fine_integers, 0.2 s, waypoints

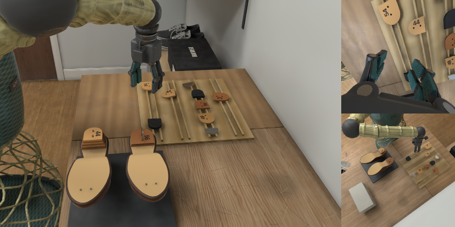R 606 51 108, -1 -1 -100, 90 -43 0, 65. Base. Camera 694 -889 655, -1 82 -58, 100 3 3
60613,5050,10796,26572,16707,-166,6456,0,0,0

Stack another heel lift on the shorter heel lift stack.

60337,10039,9078,25151,18891,-87,6457,5,2,0
